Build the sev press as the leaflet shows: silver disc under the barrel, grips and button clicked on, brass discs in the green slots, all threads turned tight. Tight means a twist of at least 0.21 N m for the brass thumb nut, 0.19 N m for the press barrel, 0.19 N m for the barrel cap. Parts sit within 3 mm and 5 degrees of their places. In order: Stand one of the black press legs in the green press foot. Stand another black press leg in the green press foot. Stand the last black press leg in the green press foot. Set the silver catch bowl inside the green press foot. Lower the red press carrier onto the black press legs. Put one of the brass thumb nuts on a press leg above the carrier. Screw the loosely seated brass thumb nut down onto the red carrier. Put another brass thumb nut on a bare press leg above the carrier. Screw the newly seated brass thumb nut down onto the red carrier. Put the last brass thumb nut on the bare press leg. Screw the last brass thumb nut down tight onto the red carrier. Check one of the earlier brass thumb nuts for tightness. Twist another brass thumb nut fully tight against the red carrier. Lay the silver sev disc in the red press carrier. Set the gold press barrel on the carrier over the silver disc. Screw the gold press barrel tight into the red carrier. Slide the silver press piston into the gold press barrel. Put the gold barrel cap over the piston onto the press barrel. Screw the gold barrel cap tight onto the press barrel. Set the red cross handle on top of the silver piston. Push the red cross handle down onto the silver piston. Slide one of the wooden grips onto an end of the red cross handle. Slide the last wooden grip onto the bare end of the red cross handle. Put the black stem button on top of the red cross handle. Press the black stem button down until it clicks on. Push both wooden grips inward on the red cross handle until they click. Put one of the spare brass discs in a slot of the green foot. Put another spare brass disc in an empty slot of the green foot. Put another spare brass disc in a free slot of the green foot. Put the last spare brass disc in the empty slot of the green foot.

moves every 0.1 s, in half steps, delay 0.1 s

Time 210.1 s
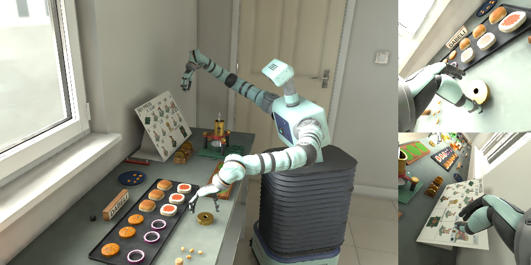C521 R486613712499600500443500418013t513527604i518553605m503553605e555608754 L509673499501600500600499499076t512505604i518416605m503417605e601627522

hold
hold
L502496504
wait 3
L503508503501500501500
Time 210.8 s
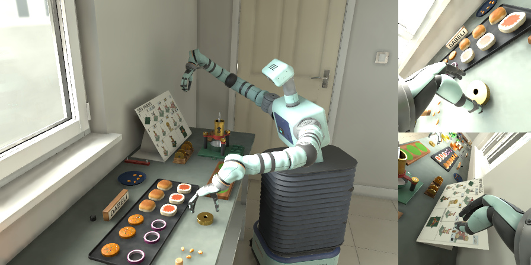C521 R486613712499600500443500418013t513527604i518553605m503553605e555608754 L509673500501600500600499499076t512505604i518416605m503417605e601627522

L504520501e497506503
L504532501
L504536501
L504528501
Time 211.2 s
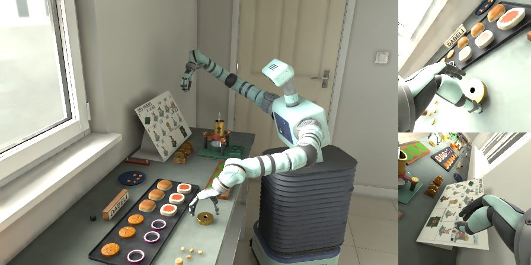C521 R486613712499600500443500418013t513527604i518553605m503553605e555608754 L509677500500600500600500499076t512505604i518416605m503417605e602628522

L501516501
L501506501
hold
hold
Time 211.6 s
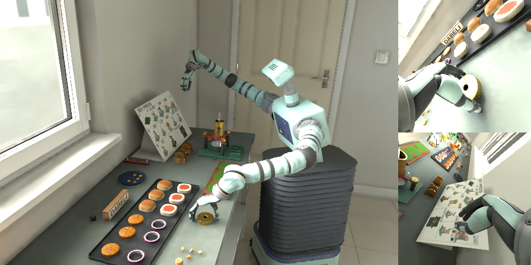C521 R486613712499600500443500418013t513527604i518553605m503553605e555608754 L509682500500600500600500499076t512505604i518416605m503416605e602630522

Lt500497500i500502500m500503500
Lt500495500i500505500m500505500
Lt500495500
Lt500495500i500504500m500505500
Lt500495500i500504500m500505500
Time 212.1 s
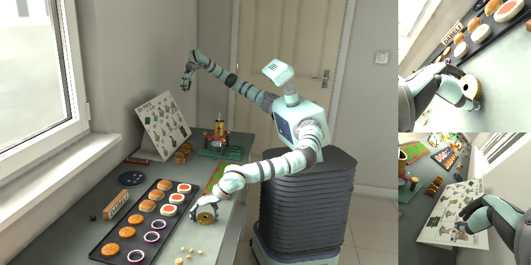C521 R486613712499600500443500418013t513527604i518553605m503553605e555608754 L509682500500600500600500499065t513499605i518421606m503421605e602630522

Lt500495500i500504500m500505500
Lt500495500i500504500m500505500
Lt500499500i500504500m500505500
Lt500501500i500504500m500505500
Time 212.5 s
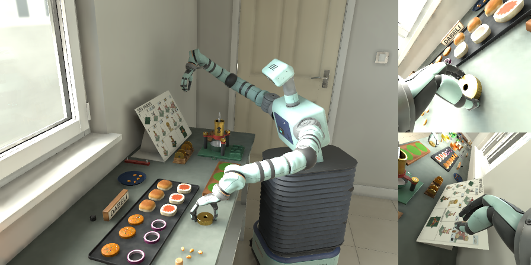C521 R486613712499600500443500418013t513527604i518553605m503553605e555608754 L509682500500600500600500499057t513495605i518426606m503426605e602630522

Lt500497500i500501500m500501500
Lt500486500i500505500m500502500
Lt501477498i500510499m500505499
Lt501476497i499513499m500507499
Li499515499m500509499
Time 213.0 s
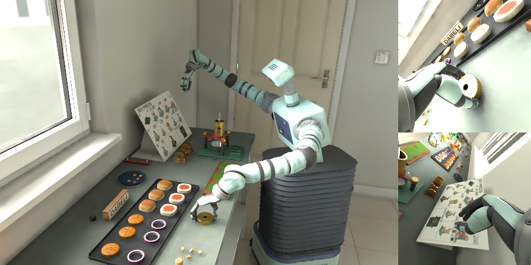C521 R486613712499600500443500418013t513527604i518553605m503553605e555608754 L509682500500600500600500499053t513492605i518427605m503427605e602630522

hold
hold
L503478503
L503460508
L506454528
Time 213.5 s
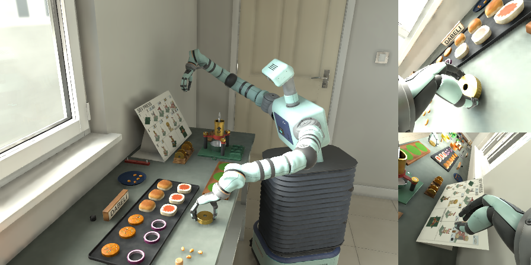C521 R486613712499600500443500418013t513527604i518553605m503553605e555608754 L509680500500600501600500499053t513493605i518427605m503427605e602630522

L510456551
L511456576
L514458593
L514458601
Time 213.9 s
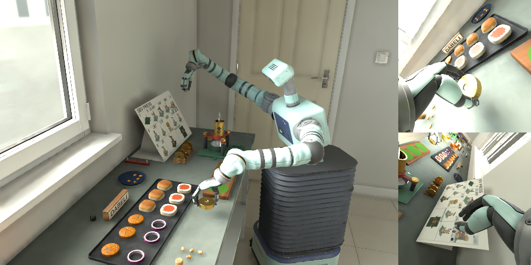C521 R486613712499600500443500418013t513527604i518553605m503553605e555608754 L511671512500600500600500499053t513493605i518427605m503427605e607624521

L513458603
L513458603
L516458603e495482506
L516458603e487482507
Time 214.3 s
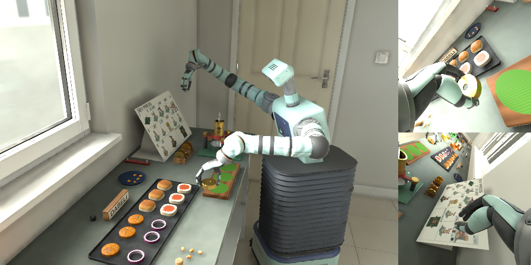C521 R486613712499600500443500418013t513527604i518553605m503553605e555608754 L515662537500600500600500500053t513493605i518427605m503427605e611617520

L514458604e480484509
L514458604
L513458603
L514458604
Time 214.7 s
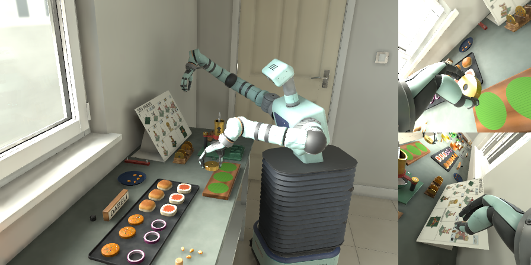C521 R486613712499600500443500418013t513527604i518553605m503553605e555608754 L518654560500600500600500499053t513493605i518427605m503427605e606614523

L514458601
L514458601
L514458601
L514458601
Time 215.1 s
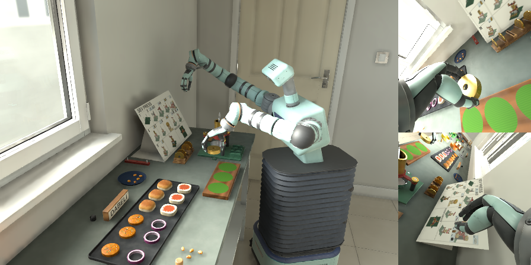C521 R486613712499600500443500418013t513527604i518553605m503553605e555608754 L520646579500600500600500499053t513493605i518427605m503427605e599611526

L516460600
L517460601
L516458603e446460557
L514458601e450456565
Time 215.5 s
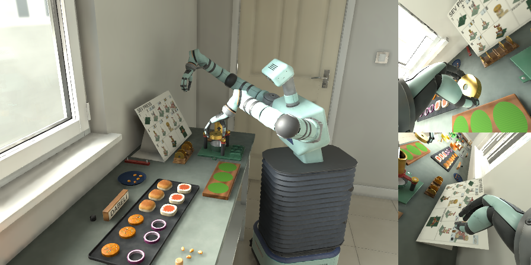C521 R486613712499600500443500418013t513527604i518553605m503553605e555608754 L524637605500600500600500499053t513493605i518427605m503427605e584602539

L516460600
L516460600
L514458599
L516458600
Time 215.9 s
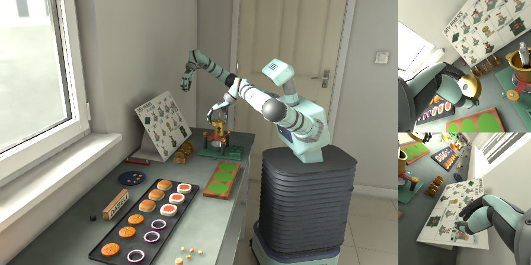C521 R486613713499600500443500418013t513527604i518553605m503553605e555608754 L526630624500600500600500499053t513493605i518427605m503427605e577594552

L517460599
L515470592
L515482583
L510492559
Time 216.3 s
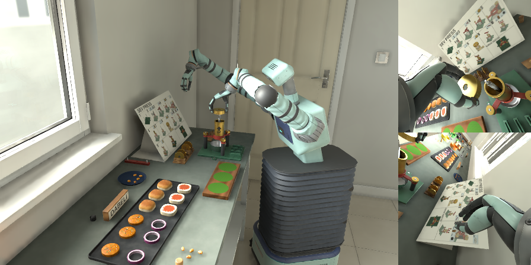C521 R486613713499600500443500418013t513527604i518553605m503553605e555608754 L530623648500600500600500499053t513493605i518427605m503427605e572584575

L505498535
L505498515
hold
hold
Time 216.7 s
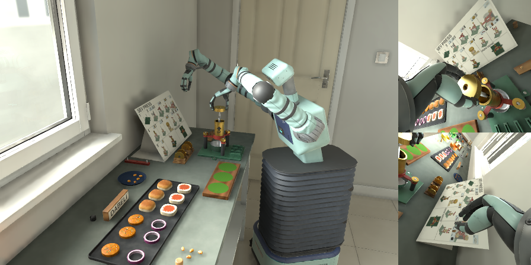C521 R486613713499600500443500418013t513527604i518553605m503553605e555608754 L530623653500600500600500499053t513493605i518427605m503427605e571583579

hold
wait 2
L504496496
L504496493
hold
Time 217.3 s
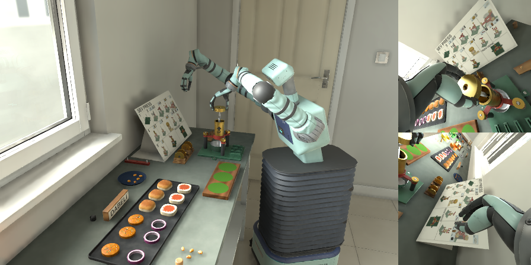C521 R486613713499600500443500418013t513527604i518553605m503553605e555608754 L531623652500600500600500499053t513493605i518427605m503427605e571583579

hold
hold
L503510500
L504524501499500501500
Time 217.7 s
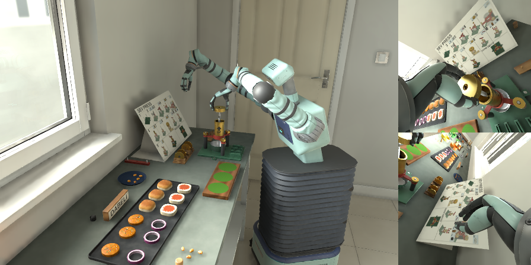C521 R486613713499600500443500418013t513527604i518553605m503553605e555608754 L530624652500600500600500499053t513493605i518427605m503427605e571583579

L504532501
L503534500
L501534499
L503530497
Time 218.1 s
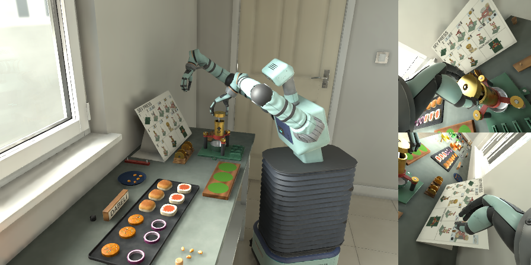C521 R486613713499600500443500418013t513527604i518553605m503553605e555608754 L531632653499600499600501499053t513493605i518427605m503427605e570586579

L504522498
L504514498
hold
L503498497
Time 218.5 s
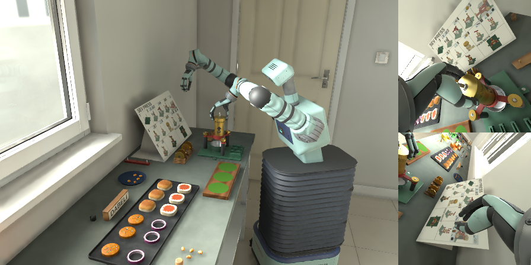C521 R486613713499600500443500418013t513527604i518553605m503553605e555608754 L531637653500600500600500499053t513493605i518427605m503427605e568588579

L503502497
L501506499
L503508500
L504506498
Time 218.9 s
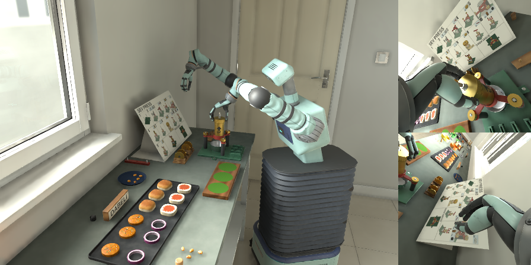C521 R486613713499600500443500418013t513527604i518553605m503553605e555608754 L530638653499600500600501499053t513493605i518427605m503427605e568589578

hold
hold
L501498499499516501500
L503498497499532501500e484542471
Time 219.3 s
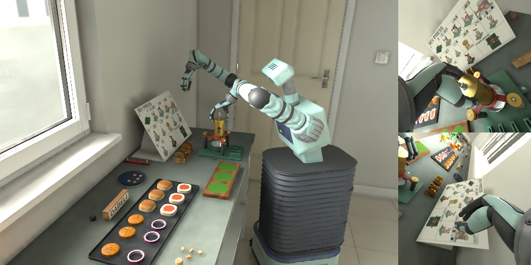C521 R486613713499600500443500418013t513527604i518553605m503553605e555608754 L531639653499600499600501494053t512493605i517427605m503427605e567590577

L503498497500538500500
L503498500501540499500
L504498498501538501500
L503498497501538501500
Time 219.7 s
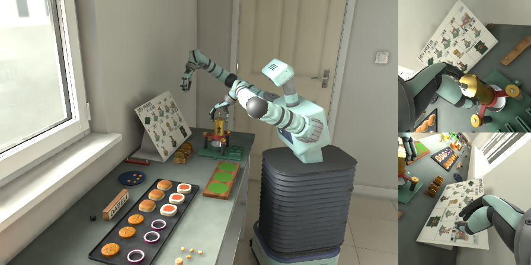C521 R486613712499600500443500418013t513527604i518553605m503553605e555608754 L531639652499600500594501466053t513493605i517427605m503427605e564599570

L501498499500538500500
L504498498500538500500
L504498498500538500500
L501498499500538500500
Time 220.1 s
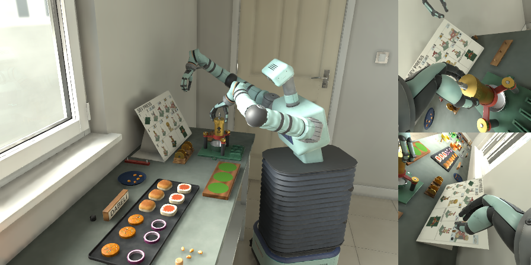C521 R486613713499600500443500418013t513527604i518553605m503553605e555608754 L531639652499600500580501440053t513493605i517427605m503428605e563607566

L503498497500538500500
L504498498500540500500t500477497i500515499m501508499
L501498499500540500500
L503498497503536500500t499483498i500511499m501506499
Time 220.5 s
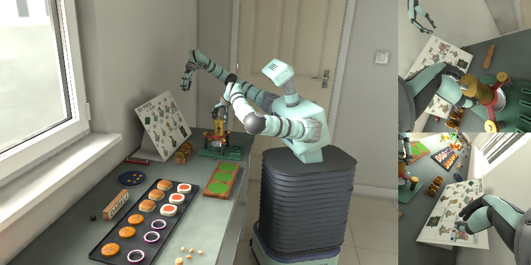C521 R486613713499600500443500418013t513527604i518553605m503553605e555608754 L531639652499600500562500422053t513493605i518427605m503428605e562612564

L504498498501522501500t500494500i500504500m500502500
L503498500t500501500i500499500m499500500
Lt501501500m500499500
Lt501501500i500498500m500498500
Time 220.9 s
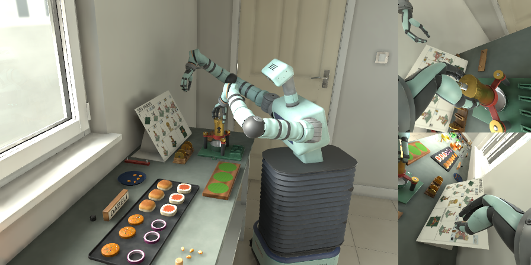C521 R486613713499600500443500418013t513527604i518553605m503553605e555608754 L531639652499600500551501414056t512495605i518426605m503427605e561616564

Lt500501500i500497500m500497500
Lt500506500i500494500m500494500
Lt500510500i500492500m500492500
Lt500507500i500495500
Lm501497500
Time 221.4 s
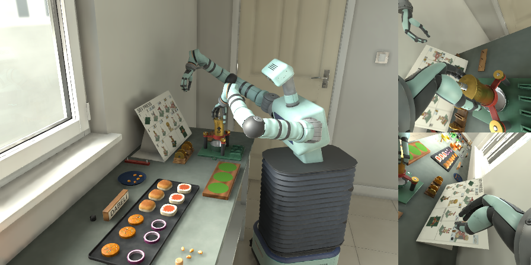C521 R486613713499600500443500418013t513527604i518553605m503553605e555608754 L531639652499600500551501414072t513503605i518418605m503419605e561616564

L499498499
L469498507500494497500
L441496516500490497500
L441498524500488500500
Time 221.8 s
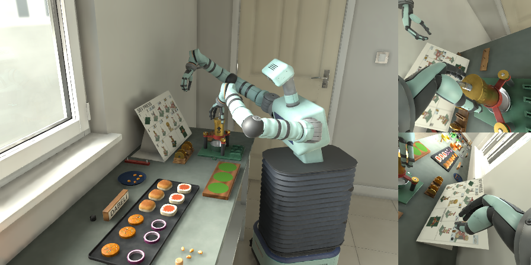C521 R486613712499600500443500418013t513527604i518553605m503553605e555608754 L524639654500600500554500416079t512509603i518418605m504418605e560616568

L457498534500486500500t500494502
L477496545500486500500t504491502
L497496550501486501500t507491503
L520496543501486501500t511493502
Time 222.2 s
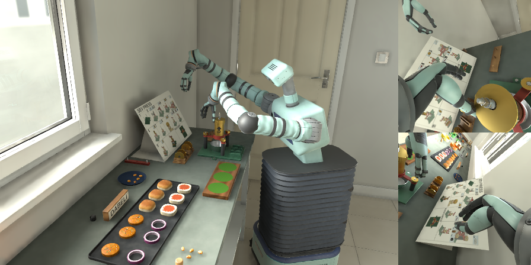C521 R486613712500600500443500418013t513527604i518553605m503553605e555608754 L517640661501600500561499421074t504504604i518418605m504418605e558615575

L538498533501486501500t514497502
L548500513500486503500t515504500
L551498493501484501500t511508499
L543498472501484501500t506512498
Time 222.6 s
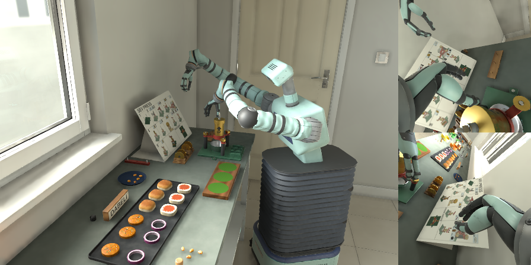C521 R486613713499600500443500418013t513527604i518553605m503553605e555608755 L525640666500600500570500428064t519494606i518418605m504418605e558610578

L531498455500486500500t501512498
L511498447500488500500t498511498
L490498447500488500500t496509499
L472498454499488499500t494505499
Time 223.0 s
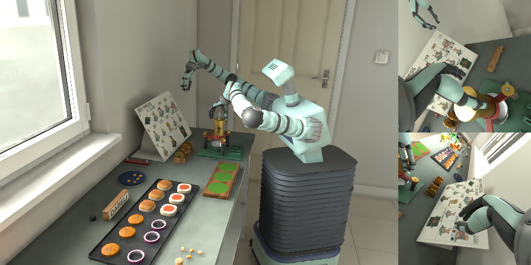C521 R486613713499600500443500418013t513527604i518553605m503553605e555608754 L528640656499600500577501436079t524509603i518418605m504418605e561608569

L457498467500488497500t492500501
L450498489500488500500t491494502
L449498510500486500500t491488503
L463498531500486500500t495484504
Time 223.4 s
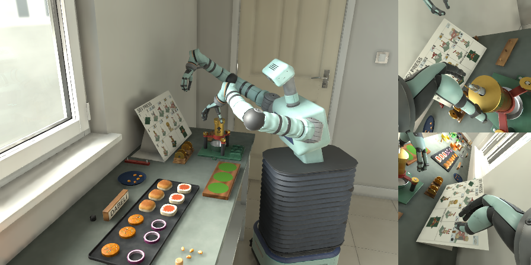C521 R486613712499600500443500418013t513527604i518553605m503553605e555608754 L518640652500600500582500443081t508515601i518418605m504418605e561609570

L482498546500486500500t501485504
L504496548500486503500t506489503
L524496542500486503500t511493502
L540498527501486501500t513500501
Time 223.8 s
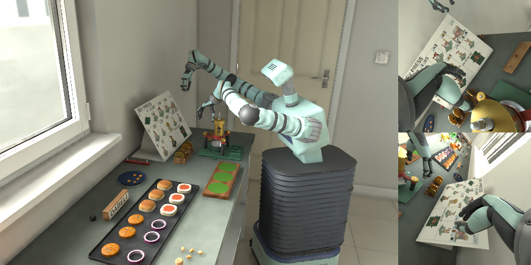C521 R486613713500600500443500418013t513527604i518553605m503553605e555608754 L515640661500600500587500450065t503495605i518418605m504418605e559607578

L550498508501486501500t512507500
L552500486500486500500t508512499
L546500466500486500500t502515499
L527498451500486500500t496515498
